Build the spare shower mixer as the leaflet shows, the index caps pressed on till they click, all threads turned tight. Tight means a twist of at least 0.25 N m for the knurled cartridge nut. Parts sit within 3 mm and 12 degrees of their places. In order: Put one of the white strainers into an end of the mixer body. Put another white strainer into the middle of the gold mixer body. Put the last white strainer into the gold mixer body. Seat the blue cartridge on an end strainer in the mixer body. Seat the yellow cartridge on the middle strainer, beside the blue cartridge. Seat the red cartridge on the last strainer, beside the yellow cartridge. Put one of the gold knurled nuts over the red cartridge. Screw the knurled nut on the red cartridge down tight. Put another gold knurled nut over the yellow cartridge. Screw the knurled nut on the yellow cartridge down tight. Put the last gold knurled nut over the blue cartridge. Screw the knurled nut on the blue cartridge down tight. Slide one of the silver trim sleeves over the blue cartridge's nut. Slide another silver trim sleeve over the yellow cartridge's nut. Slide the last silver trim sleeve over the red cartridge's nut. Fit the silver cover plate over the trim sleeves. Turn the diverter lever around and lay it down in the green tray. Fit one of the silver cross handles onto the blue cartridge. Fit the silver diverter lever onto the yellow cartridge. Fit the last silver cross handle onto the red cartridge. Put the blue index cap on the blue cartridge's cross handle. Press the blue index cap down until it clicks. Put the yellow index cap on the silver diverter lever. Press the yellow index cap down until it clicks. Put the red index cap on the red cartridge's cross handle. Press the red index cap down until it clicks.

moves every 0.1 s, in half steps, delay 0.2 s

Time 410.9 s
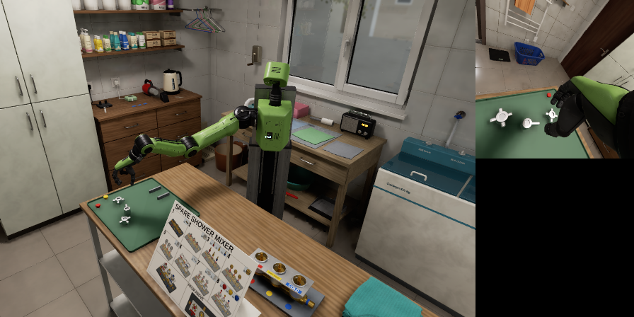C528 R376695552500600500400500503043t515518624i523575625m506576625r490540566e441674609

R500590490500502500500
R500594498
R500586500
R500570500
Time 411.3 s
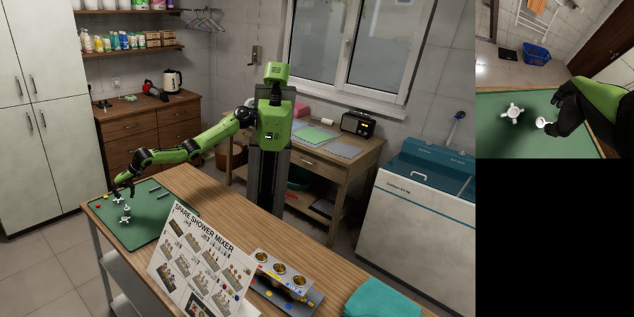C528 R376712547501600501400501498043t515518624i523575625m506576625r490540566e444677606

R500556500
R500536500498498502500
R502520500
R502508500
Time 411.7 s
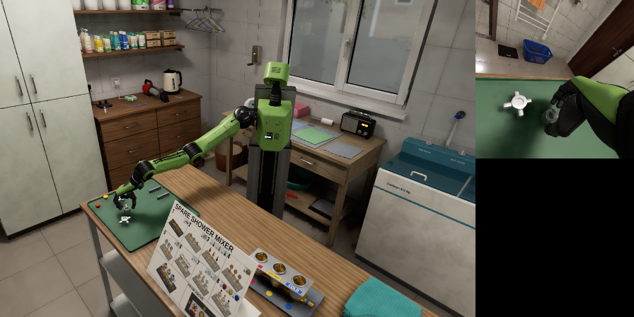C528 R376726547500600500400500498043t515518624i523575625m506576625r490540566e446682607

R500504498
hold
hold
hold
